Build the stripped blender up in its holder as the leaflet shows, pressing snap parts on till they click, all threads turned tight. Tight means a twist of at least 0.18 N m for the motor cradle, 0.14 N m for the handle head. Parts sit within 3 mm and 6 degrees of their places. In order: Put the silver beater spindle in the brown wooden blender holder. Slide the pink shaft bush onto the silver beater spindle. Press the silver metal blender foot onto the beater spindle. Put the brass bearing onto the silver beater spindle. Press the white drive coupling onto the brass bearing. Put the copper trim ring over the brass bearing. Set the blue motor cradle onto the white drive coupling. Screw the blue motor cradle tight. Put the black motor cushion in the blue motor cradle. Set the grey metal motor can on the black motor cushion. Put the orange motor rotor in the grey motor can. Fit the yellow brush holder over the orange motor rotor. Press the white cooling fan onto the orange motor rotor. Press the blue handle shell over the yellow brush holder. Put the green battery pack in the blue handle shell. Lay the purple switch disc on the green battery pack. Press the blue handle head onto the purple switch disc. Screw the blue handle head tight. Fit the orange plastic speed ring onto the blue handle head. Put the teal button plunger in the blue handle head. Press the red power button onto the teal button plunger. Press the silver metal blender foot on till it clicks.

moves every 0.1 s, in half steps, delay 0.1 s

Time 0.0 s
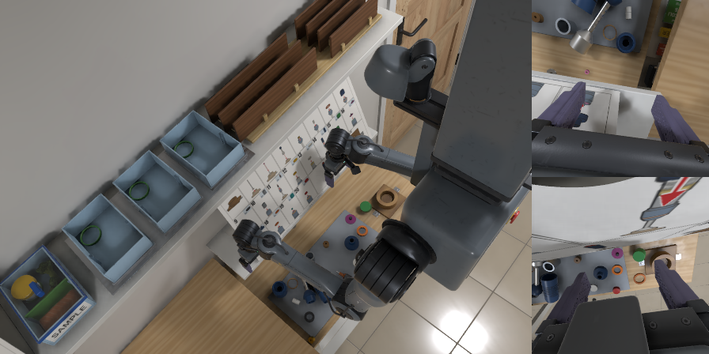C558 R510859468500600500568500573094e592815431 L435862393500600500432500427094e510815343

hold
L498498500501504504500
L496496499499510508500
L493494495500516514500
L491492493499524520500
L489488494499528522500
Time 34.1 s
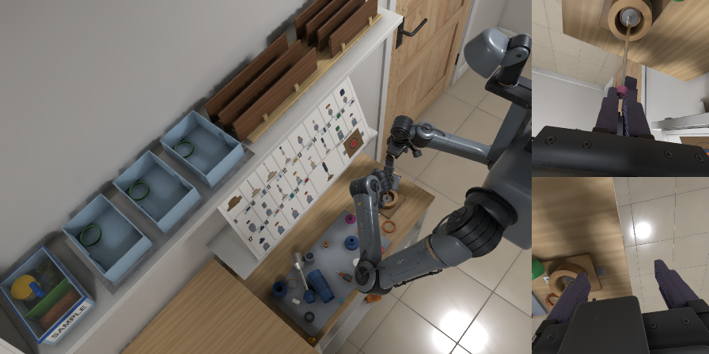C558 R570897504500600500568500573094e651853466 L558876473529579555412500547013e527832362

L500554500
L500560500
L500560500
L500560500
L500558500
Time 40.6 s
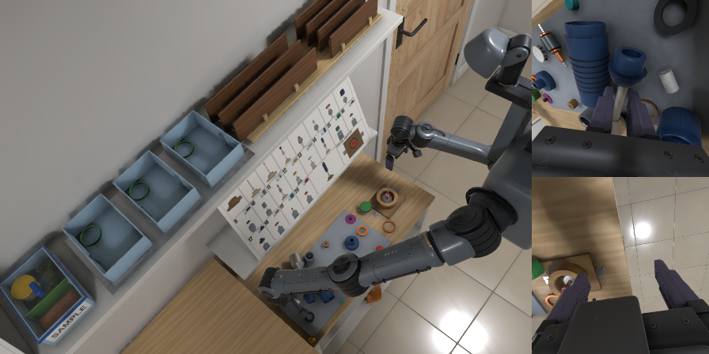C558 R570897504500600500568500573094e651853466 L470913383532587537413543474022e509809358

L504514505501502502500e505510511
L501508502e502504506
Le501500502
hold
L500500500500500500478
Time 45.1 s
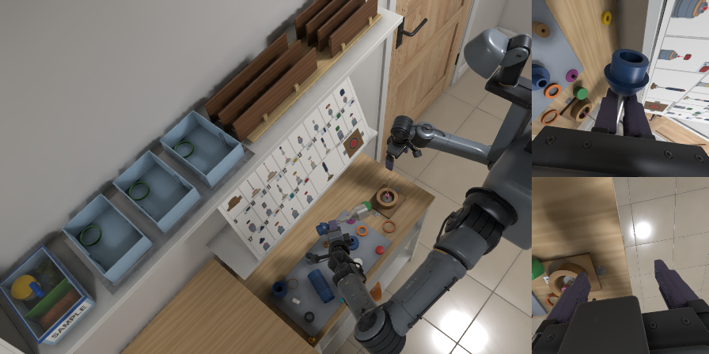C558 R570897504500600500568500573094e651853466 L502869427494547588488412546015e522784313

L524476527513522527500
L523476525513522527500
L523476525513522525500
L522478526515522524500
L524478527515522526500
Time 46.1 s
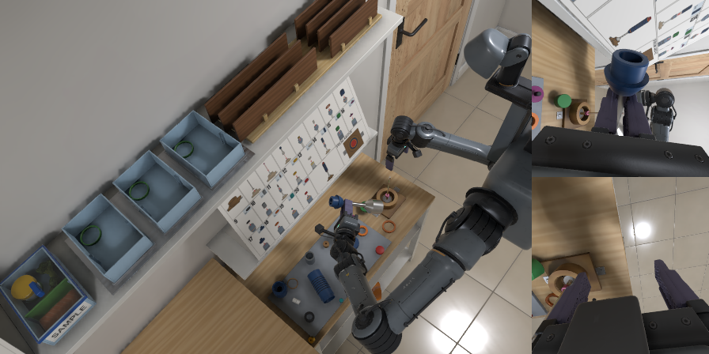C558 R570897504500600500568500573094e651853466 L515858440514526595545412517015e521790316

L525478524513522527500
L523478525513522525500
L525478524513522525500
L525480524513522527500
L526480521513522527500
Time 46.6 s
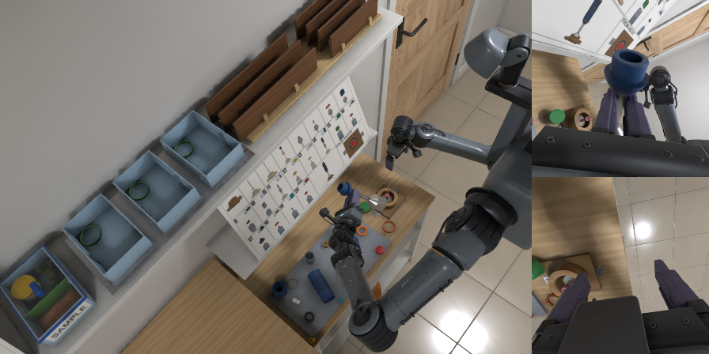C558 R570897504500600500568500573094e651853466 L522852447528520594567426495015e520793319

L524478522513522525500
L525480524513522525500
L525480524513522527500
L524480522513522527500
L524480520513522525500
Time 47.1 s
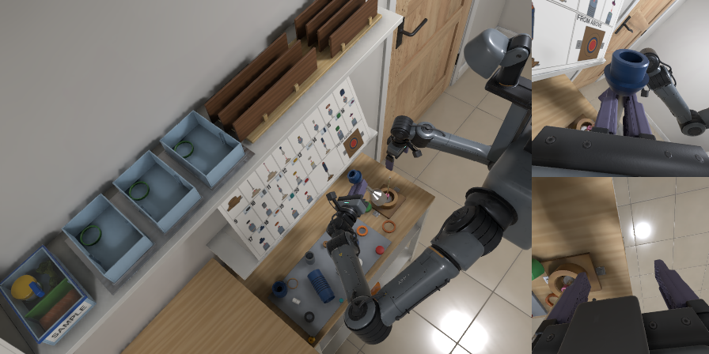C558 R570897504500600500568500573094e651853466 L530846454544518588581450469015e517796325

L525482522513522525500
L524482522513522527500
L524480522513522527500
L524480522511522526500
L525482522511522526500
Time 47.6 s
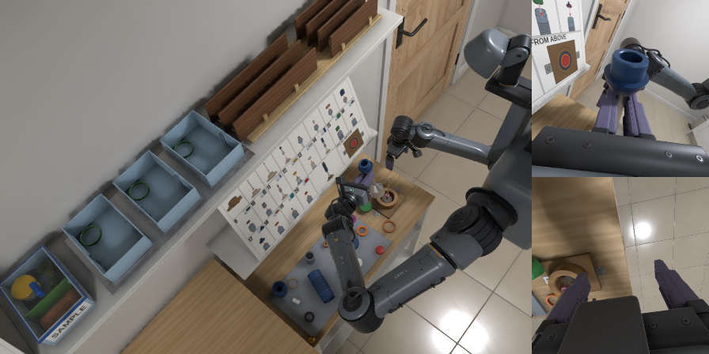C558 R570897504500600500568500573094e651853466 L536841459556520580582474449015e514798331

L524482520513522527500
L524482520513522525500
L518486516510518520500
L512490512508512514500
L507494506503506507500
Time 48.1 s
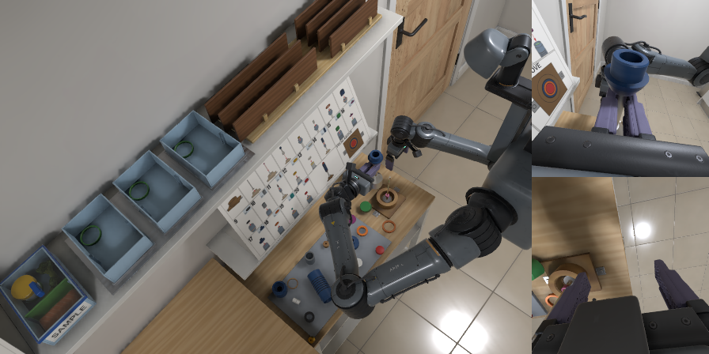C558 R570897504500600500568500573094e651853466 L542837465566526571574499432015e509798341

hold
hold
hold
L513500505
L527502513
L543504519502500499500
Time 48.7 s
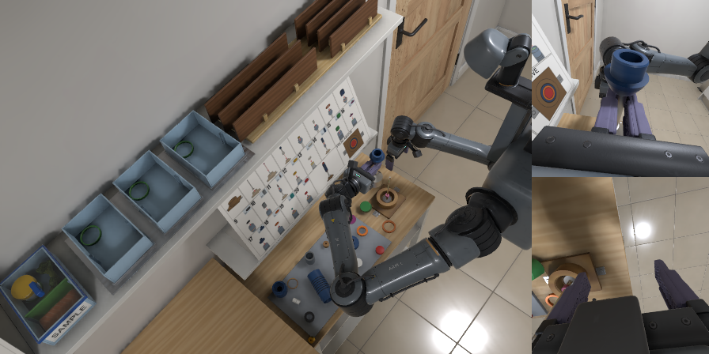C558 R570897504500600500568500573094e651853466 L543837466566526570573500432015e509798341

L553504523
L555508523
L547514519
L527520513e500510515
L509524505
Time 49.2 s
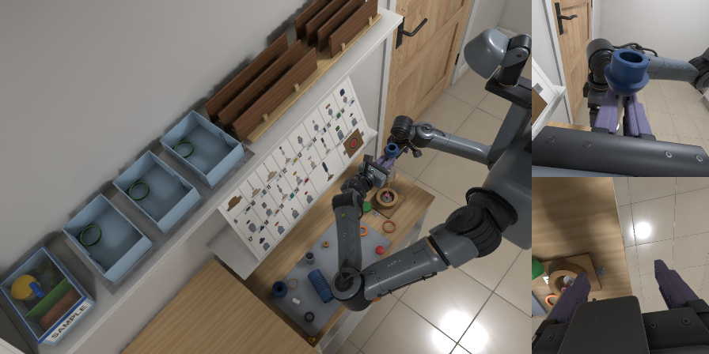C558 R570897504500600500568500573094e651853466 L556839471566526571573500432015e510804346

L498532501501500502500
L499542498
L500554500
L500562500
L500564500
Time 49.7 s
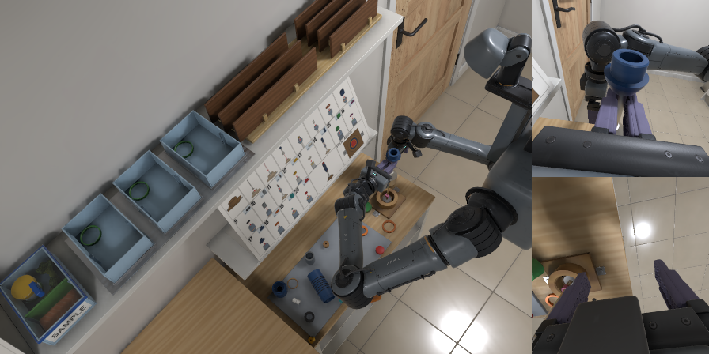C558 R570897504500600500568500573094e651853466 L557850472566526571573501432015e511807349

L500564500
L498564501
L500564500
L500564500
L500564500
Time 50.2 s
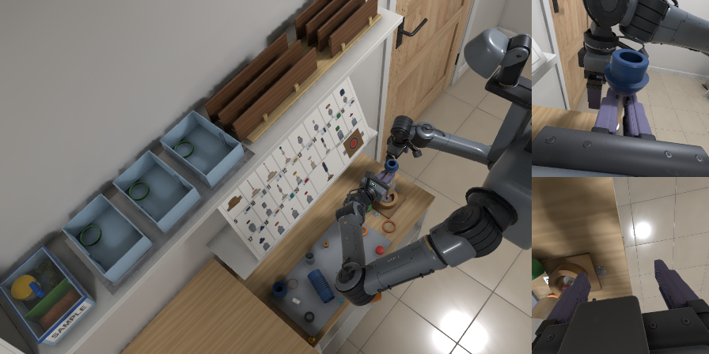C558 R570897504500600500568500573094e651853466 L557867472566526571573501432015e513814353

L500564500
L500562500
L500556500
L498546501
L500530500
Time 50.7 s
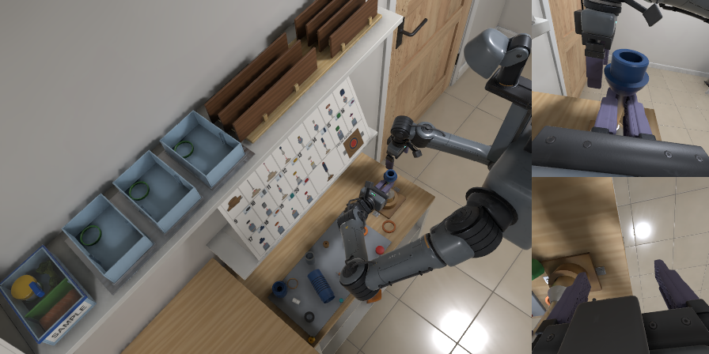C558 R570897504500600500568500573094e651853466 L557885472566526571573501432015e517821358

L500516500
hold
L498502501
hold
hold
L499508498
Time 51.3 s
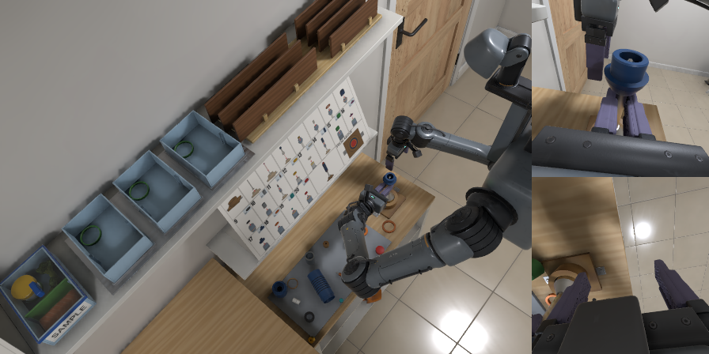C558 R570897504500600500568500573094e651853466 L557889472566526571573500432015e518822360

L500514496
L501520493
L502524490
L502526490
hold
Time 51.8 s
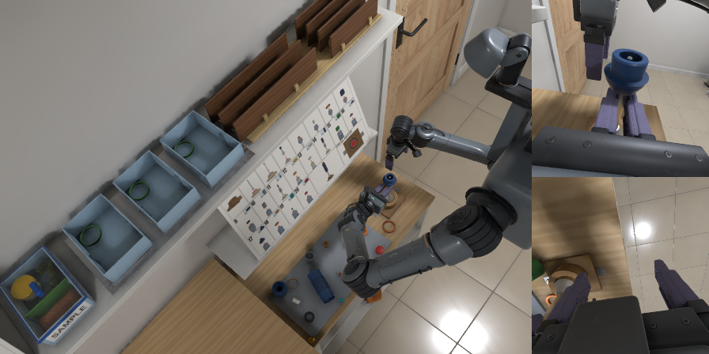C558 R570897504500600500568500573094e651853466 L557889471567523571573500431015e519823360

hold
L500516496
L500510500495498504516
L500508500
hold
hold
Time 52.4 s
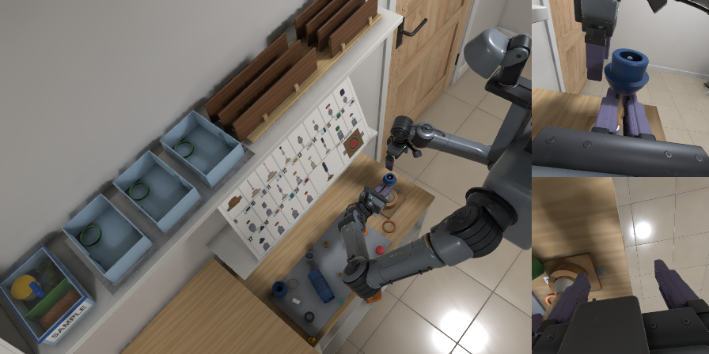C558 R570897504500600500568500573094e651853466 L557889471566523571573500432015e519823360

hold
hold
hold
hold
hold
hold
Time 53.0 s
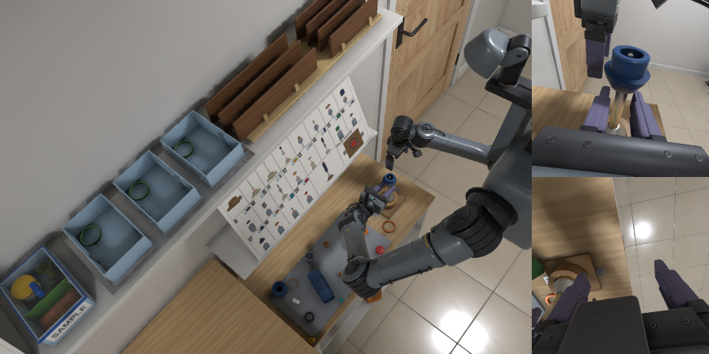C558 R570897504500600500568500573094e651853466 L558890472566525571573500432031e519823360

L499498498
L492496490
L482494477500500500514
L469492461498496501500
L461490449497492499500
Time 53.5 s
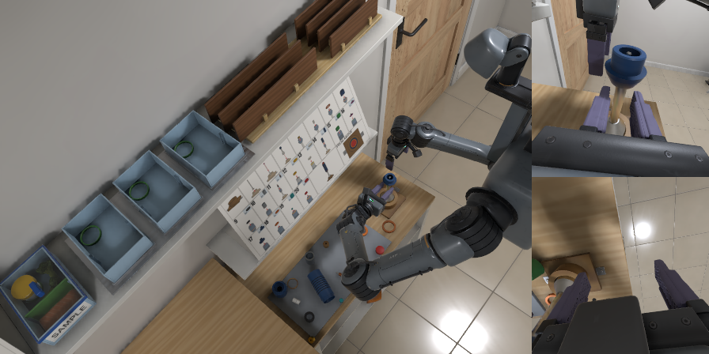C558 R570897504500600500568500573094e651853466 L555889468565526571574500432031e518822358

L461496443497482493500
L461502443495470489500
L463506444494466490500
L463506448494464490500
L464506450495464489500
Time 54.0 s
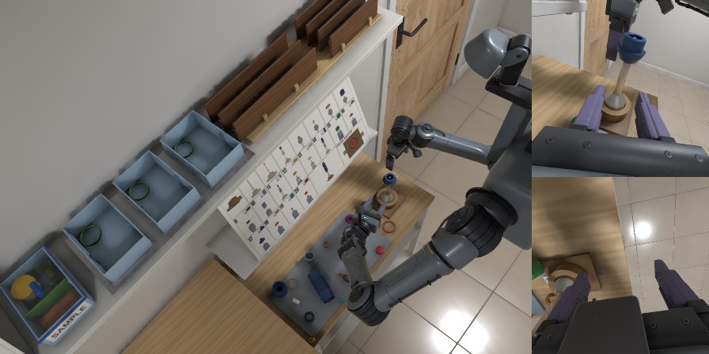C558 R570897503500600500568500573094e651853466 L544889453549526583587492451045e520817340

L466508449495464489500
L465510447493464488500
L465508447493466488500
L463508448494466490500
L463508448494464490500
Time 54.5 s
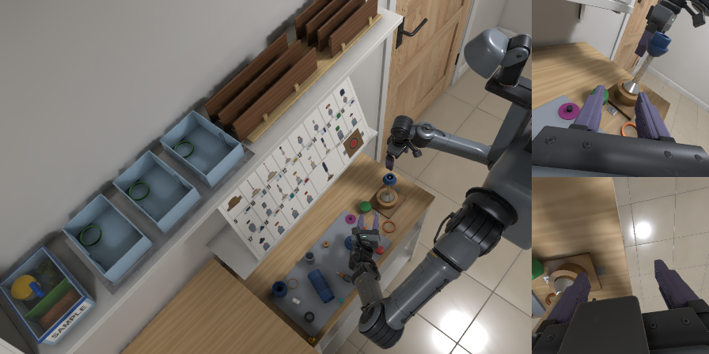C558 R570897504500600500568500573094e651853466 L533891437519528594597479487045e527812322

L464510446494464490500
L465508447494464490500
L464510446494464490500
L464508446495464489500
L466508445495464489500
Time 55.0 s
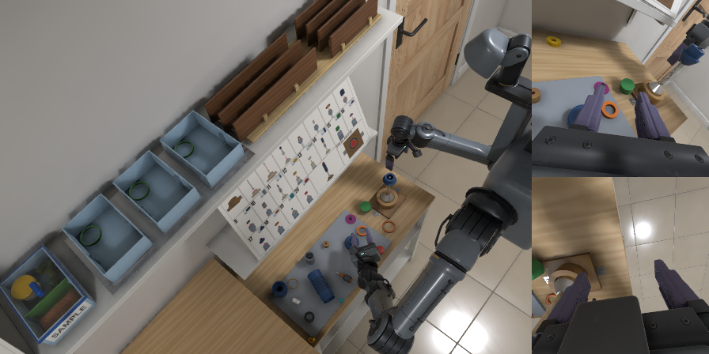C558 R570897504500600500568500573094e651853466 L523893422490533594593469521045e531807314

L465510443494466490500
L465510443494466490500
L463510444494464490500
L465510443494464490500
L467510442494464490500
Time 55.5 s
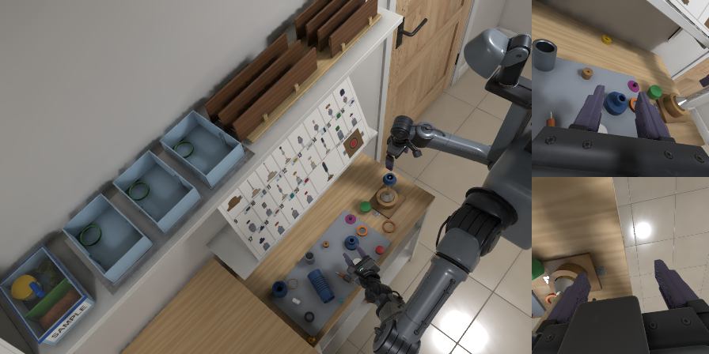C558 R570897504500600500568500573094e651853466 L514896408466541585579463549045e533804310

L466510440494464490500
L466510440494464490500
L465510441492464490500
L466510440492466490500
L468510440494466490500
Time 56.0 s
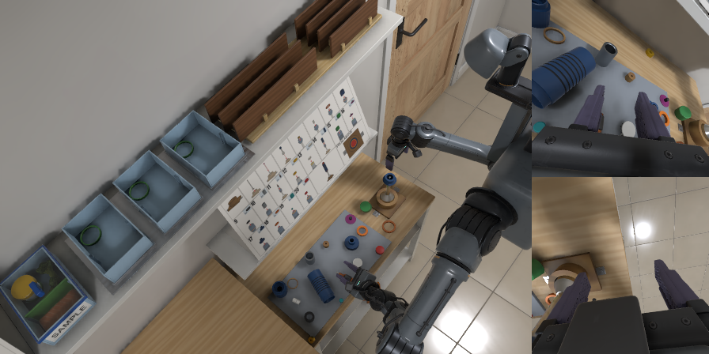C558 R570897504500600500568500573094e651853466 L504899389443551564551460577045e534800307

L468510440494464490500
L468510440493464488500
L468508440494464490500
L470508439494464490500
L472510438493466488500
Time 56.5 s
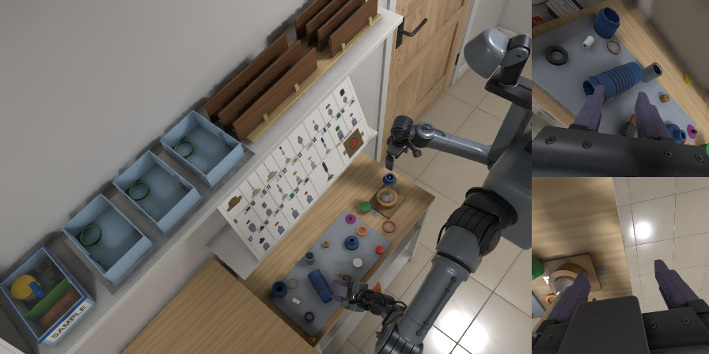C558 R570897504500600500568500573094e651853466 L496901374432560542521461590045e533796306

L470510439491466489500
L470510439492464490500
L472510438494464490500
L472508438493464488500
L472508438493464488500
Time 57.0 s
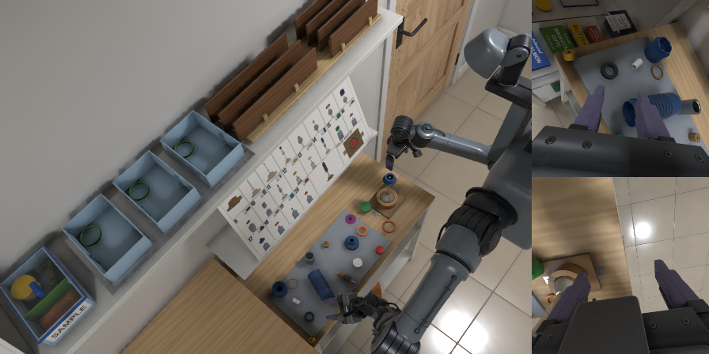C558 R570897504500600500568500573094e651853466 L488904357430569514486467593045e531791306

L475508439494466490500
L475510439493466488500
L475508439493466488500
L479504450494472492500
L487504464495480493500
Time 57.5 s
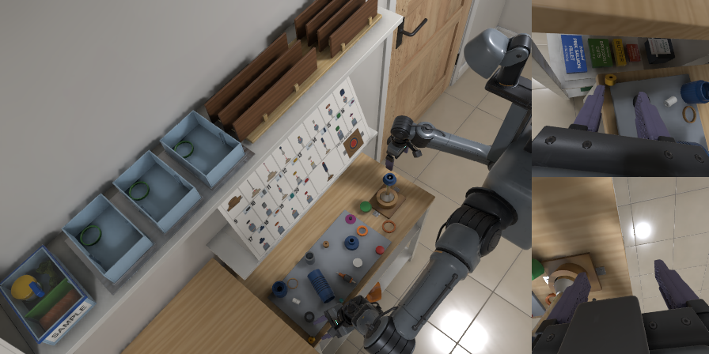C558 R570897504500600500568500573094e651853466 L481906339437577486452476585045e527783308

L495502483497488497500
L498500496
hold
hold
L490514498501502497500
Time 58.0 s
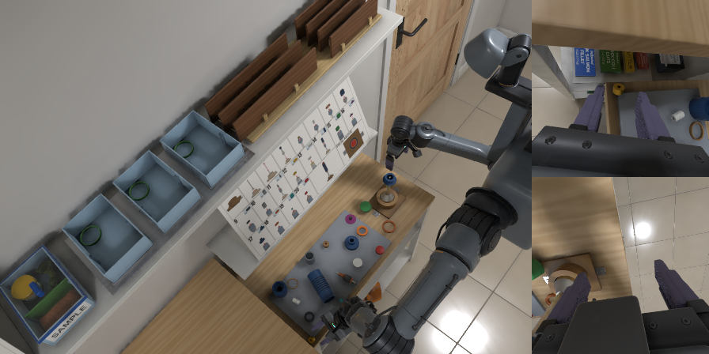C558 R570897504500600500568500573094e651853466 L480906337439577482448478582045e527783308

L481528495502502495500
L471542493504502494500
L466550492504502494500
L471542493
L481530495501500497500
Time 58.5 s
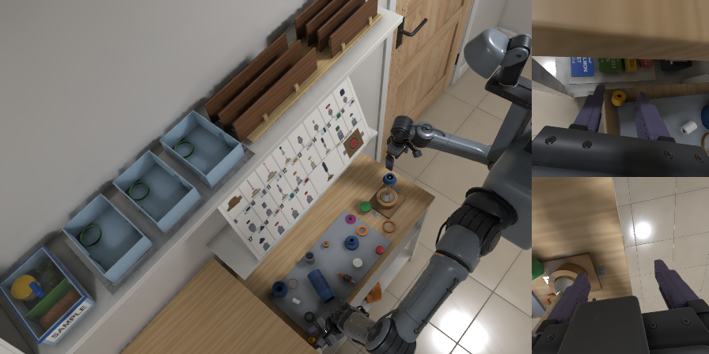C558 R570897504500600500568500573094e651853466 L473916335442580485448478583045e529791308

L488520496
L490512498
L496506500
hold
hold
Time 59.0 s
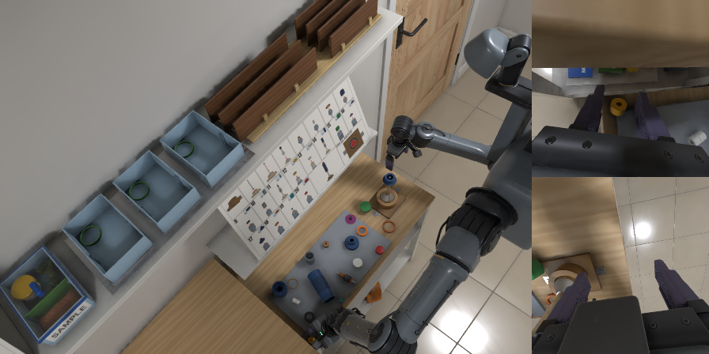C558 R570897504500600500568500573094e651853466 L470920335443581485448478582045e530797309

L499500498500500500460
L499500498500500500460
L500500500500500500460
hold
L502500499500500500467
hold
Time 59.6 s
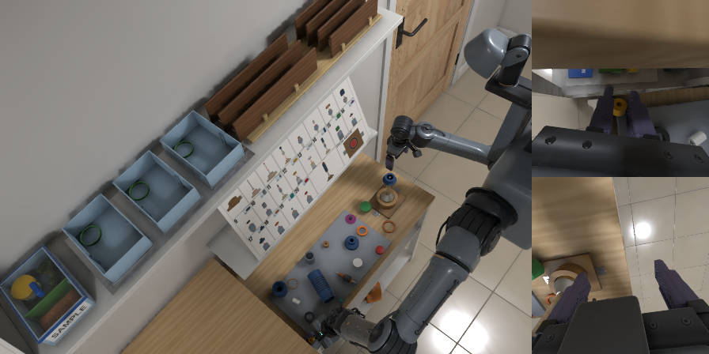C558 R570897504500600500568500573094e651853466 L470920335443581485448478582022e530797309

hold
hold
hold
hold
hold
hold
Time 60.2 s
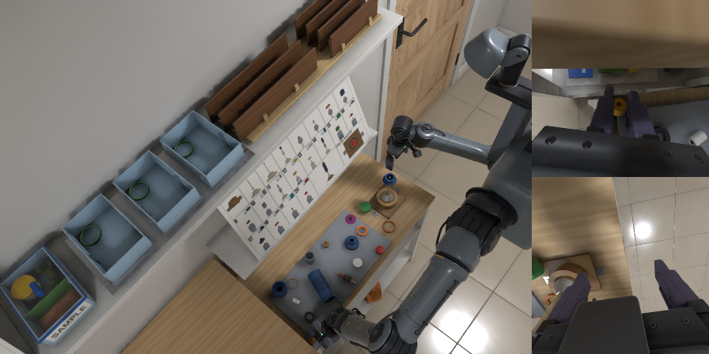C558 R570897504500600500568500573094e651853466 L470920335443581485448478582021e530797309

hold
hold
hold
hold
hold
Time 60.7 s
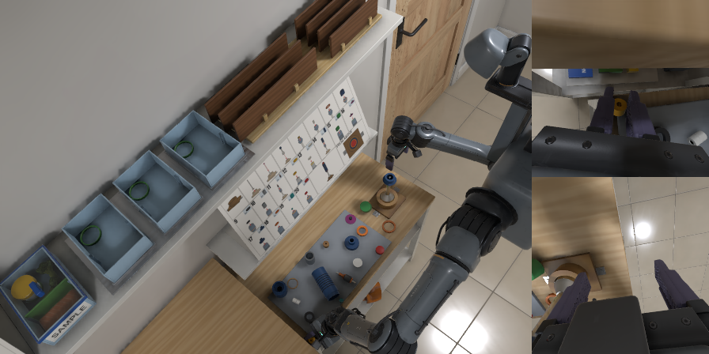C558 R570897504500600500568500573094e651853466 L470920335443581485448478582021e530797309

hold
L500488500
L502474504
L510462520500510504500
L524458537501518508500
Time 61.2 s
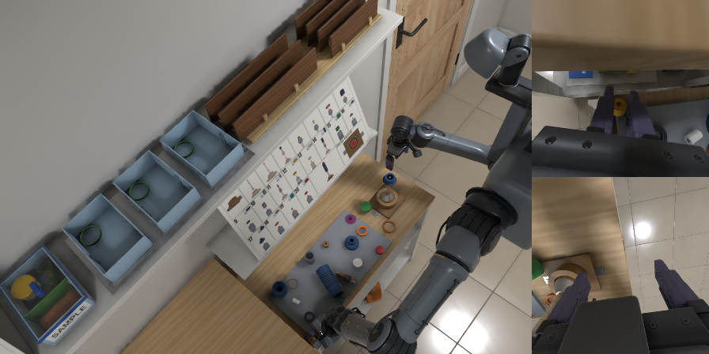C558 R570897504500600500568500573094e651853466 L471917335442580486449478583021e529792309

L538462554503526512500
L545466566504532514500
L546468569504534516500
L546470569504534516500
L547470571504534516500
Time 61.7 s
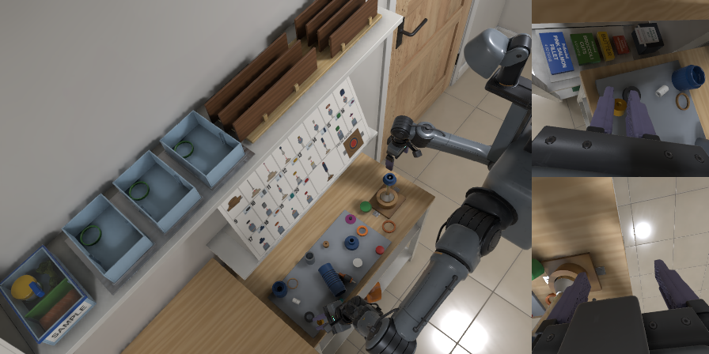C558 R570897504500600500568500573094e651853466 L481907350433574502472472592021e528788307

L549470571504532516500
L548470569503532518500
L549470571503534518500
L549468571504534516500
L551468570504534516500
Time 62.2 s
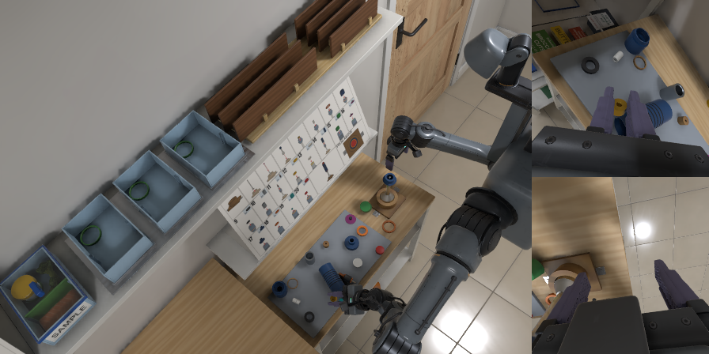C558 R570897504500600500568500573094e651853466 L494899369427564526506468594021e532794306

L551468570504534516500
L551470570504532516500
L551470570504532516500e506520504
L551468570504534516500
L551468570504534514500
